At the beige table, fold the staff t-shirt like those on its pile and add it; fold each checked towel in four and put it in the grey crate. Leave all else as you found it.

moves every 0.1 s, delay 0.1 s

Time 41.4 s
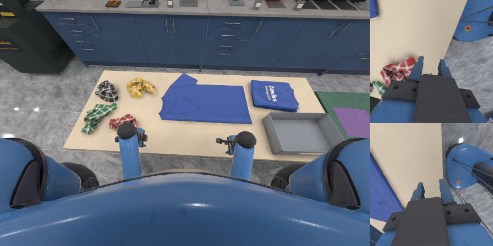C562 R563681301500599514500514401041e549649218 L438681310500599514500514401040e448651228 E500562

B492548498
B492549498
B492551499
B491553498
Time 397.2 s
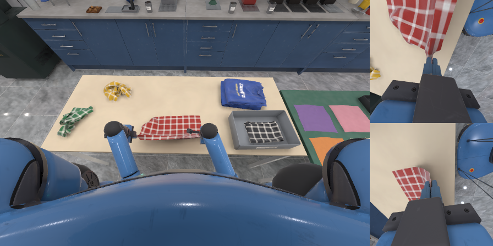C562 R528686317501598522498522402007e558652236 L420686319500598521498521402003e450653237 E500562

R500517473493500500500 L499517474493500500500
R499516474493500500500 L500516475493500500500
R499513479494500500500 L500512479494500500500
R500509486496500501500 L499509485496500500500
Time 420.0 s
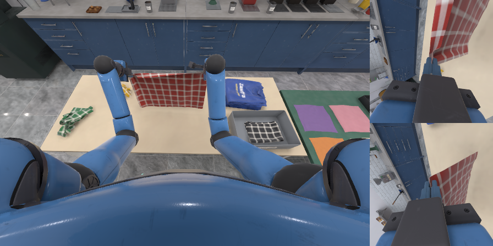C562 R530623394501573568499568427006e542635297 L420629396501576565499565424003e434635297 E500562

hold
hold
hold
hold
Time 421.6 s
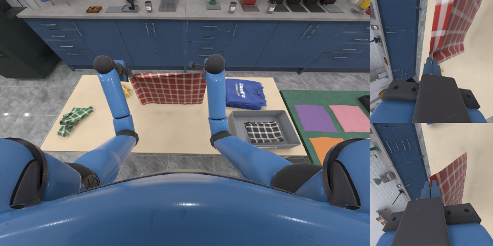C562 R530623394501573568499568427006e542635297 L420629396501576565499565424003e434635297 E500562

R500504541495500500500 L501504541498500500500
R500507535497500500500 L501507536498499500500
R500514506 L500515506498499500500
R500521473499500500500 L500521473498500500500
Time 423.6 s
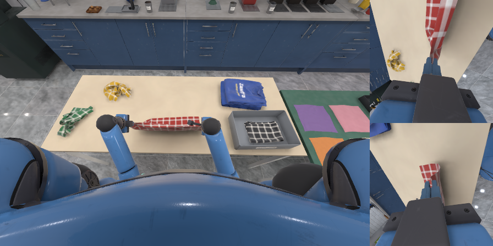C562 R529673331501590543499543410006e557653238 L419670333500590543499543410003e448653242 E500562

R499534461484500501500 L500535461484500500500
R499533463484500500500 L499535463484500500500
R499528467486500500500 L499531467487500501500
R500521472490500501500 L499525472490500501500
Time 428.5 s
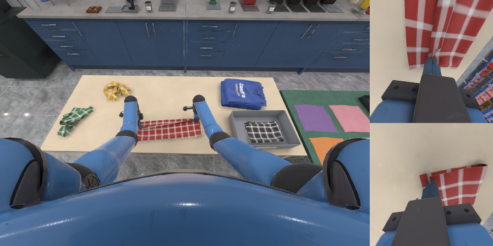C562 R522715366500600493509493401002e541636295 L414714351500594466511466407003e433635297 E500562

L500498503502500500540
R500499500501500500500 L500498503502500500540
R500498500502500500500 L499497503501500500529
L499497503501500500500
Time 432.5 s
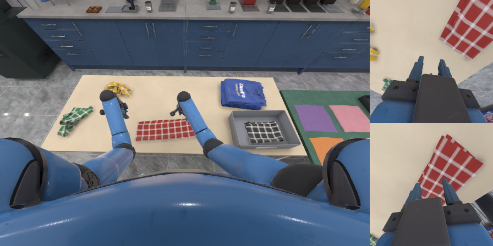C562 R498694363500600508575505434055e533639287 L397686362496599514540514409040e430643282 E500562

R481498489499483499500 L486491496503492501500
R479502489499484499500 L486494495502491501500
R478506489498484500500 L486497495501491500500
R477508490498483500500 L486497496501491500500
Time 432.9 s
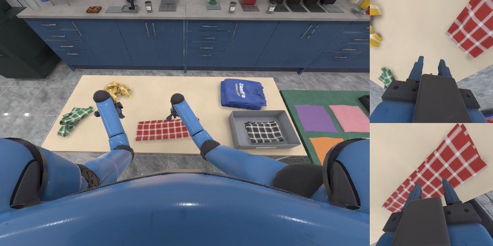C562 R489694358500600506589502455055e530639286 L390682360492598517552519417040e429644280 E500562

R477508490498484500500 L486497496501490500500
R478508489498484499500 L486497496501490501500
R478508489498483499500 L486497495501491501500
R477508490498483500500 L486497495501491500500
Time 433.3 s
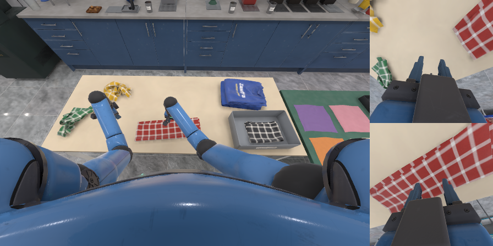C562 R479698353500600503598500479055e525637286 L384681358490598517564520426040e427643280 E500562

R479507490498485500500 L486497496501491500500
R483505492499488500500 L488498496501493500500
R488504494499491500500 L492499497501495500500
R494502497500495500500 L497499499
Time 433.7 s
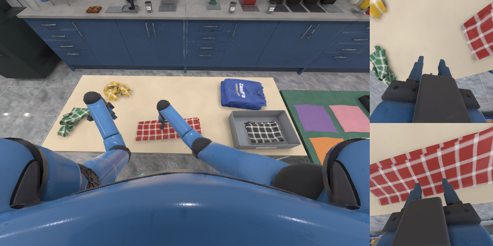C562 R470701349500600500600500502055e520634287 L378680356487598518573521435040e425643280 E500562

R498500499 L500499500500499501500
hold
hold
R500504500
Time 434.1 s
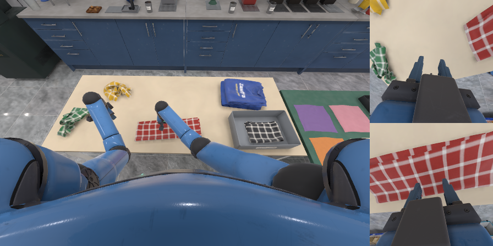C562 R468702348501600500600499507055e519634287 L377680356486597518574522437040e425643280 E500562

R500508500
R500512499
R500516499501499500500
R500517499
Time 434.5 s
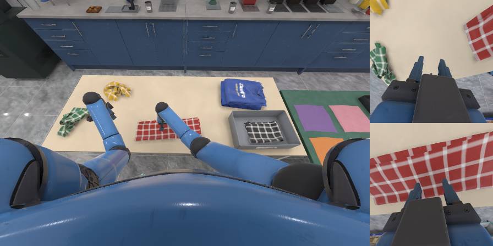C562 R468705348501600500600499507055e519634287 L377680356486597518574522437040e425643280 E500562

R501517500
R501517500
R500516500501500500500
R500513500
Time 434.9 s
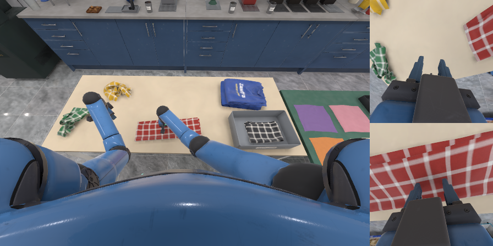C562 R468713348501600501600499508055e517632289 L377680356486597518574522437040e425643280 E500562

R500509500
R500504500
hold
L500500500
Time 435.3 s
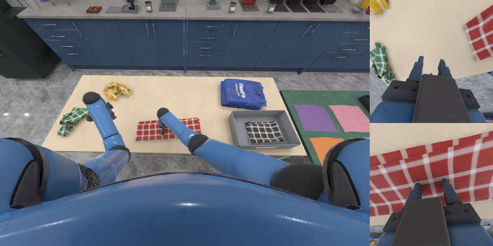C562 R468717348500600502600499508055e516631290 L377680356486597518574522437040e425643280 E500562

hold
R501502499500500500497
hold
hold
hold
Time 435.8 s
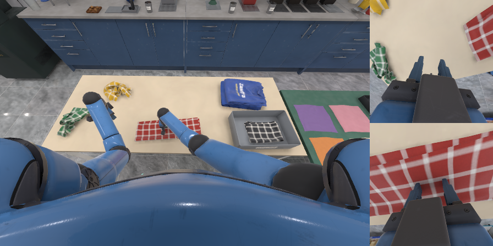C562 R468717348500600502600500508055e516631290 L377680356486597518574522437040e425643280 E500562

R501502499500500500497
hold
R501502499500500500497
hold
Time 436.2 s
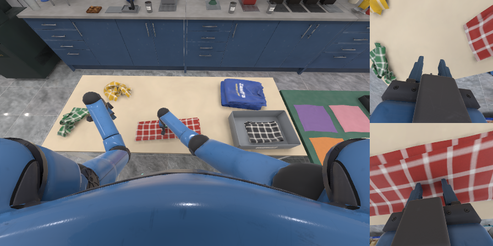C562 R468717348500600502600500508051e517631289 L377680356486597518574522437040e425643280 E500562

R501502499500500499497
hold
R501502499500500500497
hold
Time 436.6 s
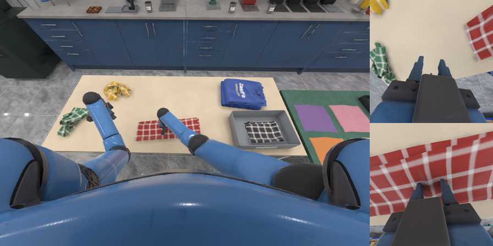C562 R468717348500600502600499508046e516631290 L377680356486597518574522437040e425643280 E500562

R501502499499500500497
hold
R501502499500500500497
hold
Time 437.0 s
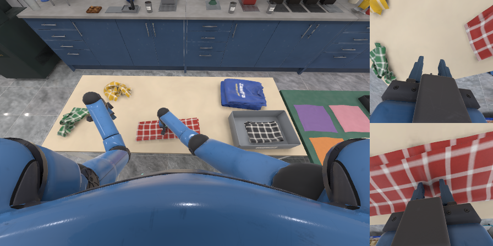C562 R468717348500600502600500508041e516631290 L377680356486597518574522437040e425643280 E500562

R501502499500500499497
hold
R501502499500500500497
hold
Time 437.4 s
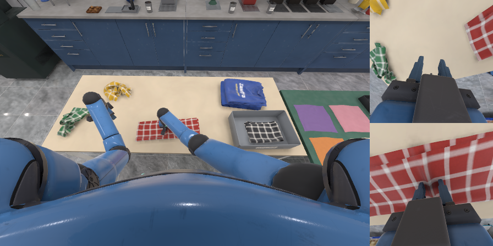C562 R468717348500600502600499508036e516631290 L377680356486597518574522437040e425643280 E500562

R501502499500500500497
hold
R501502499500500500497
hold
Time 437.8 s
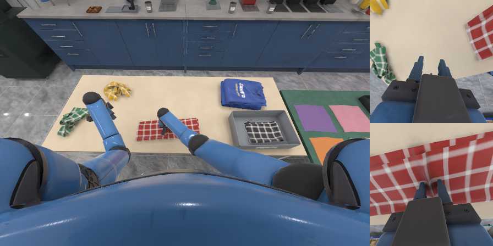C562 R468717348500600502600500508031e516631290 L377680356486597518574522437040e425643280 E500562

R501502499500500499497
hold
R501502500500500500497
hold
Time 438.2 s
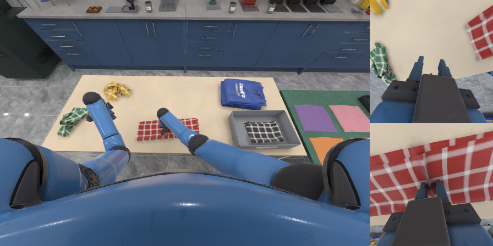C562 R468717348500600502600499508026e516631290 L377680356486597518574522437040e425643280 E500562

R501502499500500500497 L500500500
hold
R501502499500500500497
hold
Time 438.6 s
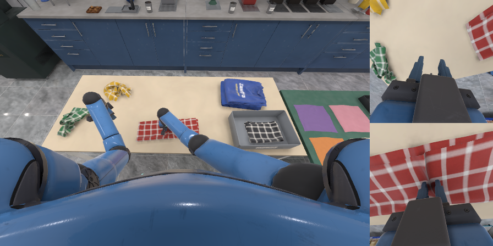C562 R468717348500600502600500508021e516631290 L377680356486597518574522437040e425643280 E500562

R501502499500500500497
hold
R501502499500500499497
hold
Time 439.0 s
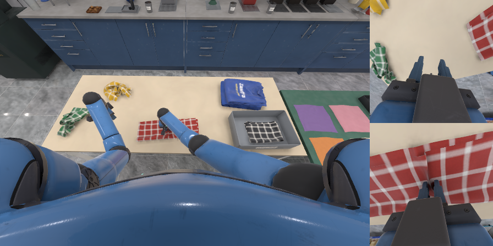C562 R468717348500600502600500508017e517631289 L377680356486597518574522437040e425643280 E500562

R501502499499500500497
hold
R502502500500500500497
hold
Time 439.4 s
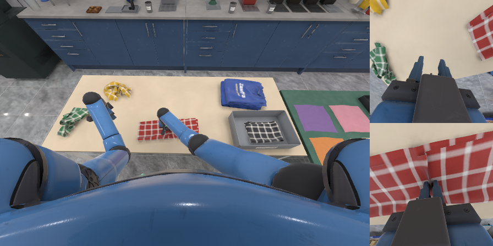C562 R468717348500600502600500508012e516631290 L377680356486597518574522437040e425643280 E500562

R501502499500500500497
hold
R501502499500500499497
hold
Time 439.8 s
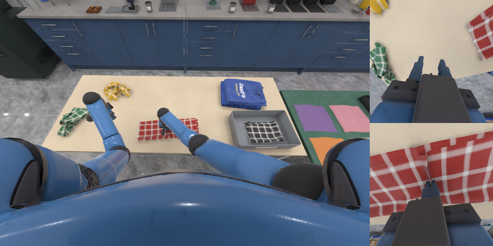C562 R468717348500600502600500508003e516631290 L377680356486597518574522437040e425643280 E500562

hold
R502502499500500500507
hold
hold
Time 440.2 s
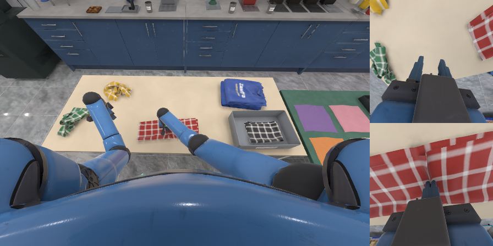C562 R468717348500600502600500508002e516631290 L377680356486597518574522437040e425643280 E500562

hold
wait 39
R501502499500500500490
hold
hold
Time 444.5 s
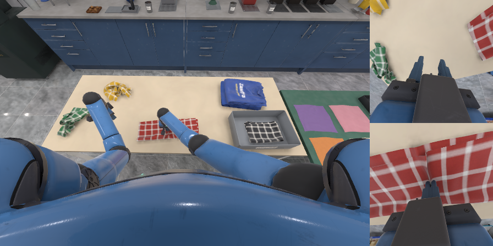C562 R468717348500600502600500508003e517631290 L377680356486597518574522437040e425643280 E500562

hold
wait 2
R501498499
R501494499
R501487500
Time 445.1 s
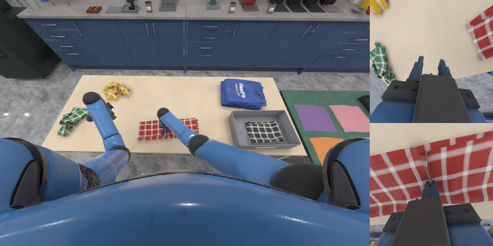C562 R468717348500600502600500508002e517632289 L377680356486597518574522437040e425643280 E500562

R500482500
R500480500
R500481499
R500481500
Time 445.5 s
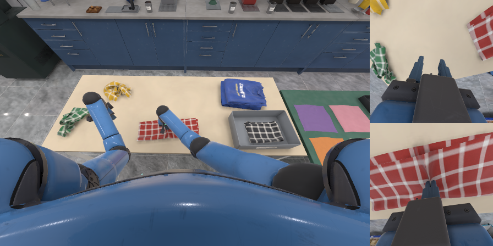C562 R468710348500600502600500508002e518634287 L377680356486597518574522437040e425643279 E500562

R500482500
R500485500
R500490500
R500495500
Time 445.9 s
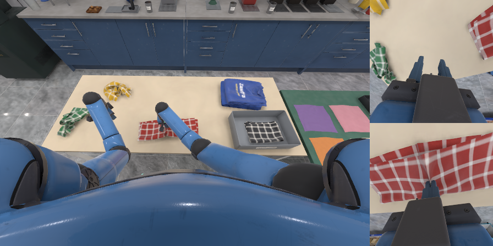C562 R468702348500600502600500508002e519635286 L377680356486597518574522437040e425643279 E500562

hold
hold
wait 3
R500504499
R500509499
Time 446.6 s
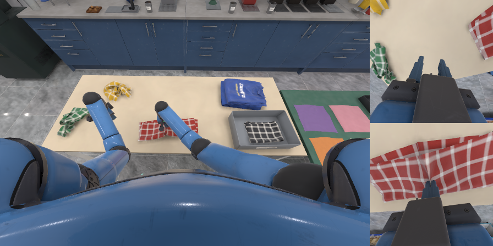C562 R468701348500600502600500508002e519635286 L377680356486597518574522437040e425643279 E500562

R500515500
R500519500
R501521500
R500520500
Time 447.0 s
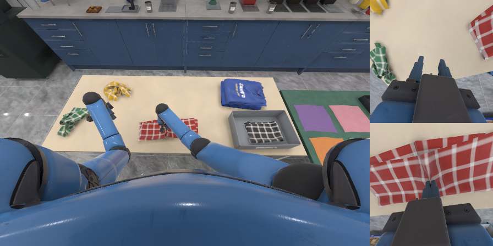C562 R468707348500600502600500508002e519634287 L377680356486597518574522437040e425643279 E500562

R500516500
R500511500
R500506500
hold
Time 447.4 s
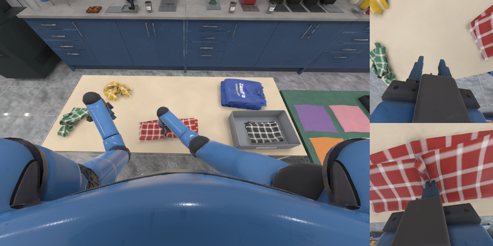C562 R468715348500600502600500508002e517632288 L377680356486597518574522437040e425643279 E500562

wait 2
R501499500500500500540
R501499500500500500540
R500500500500500500540
R500500499500500500540
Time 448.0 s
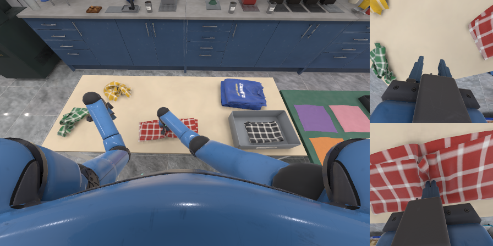C562 R468715348500600502600500508005e517632288 L377680356486597518574522437040e425643279 E500562

R500500500500500500540
R500500500500500500527
hold
hold
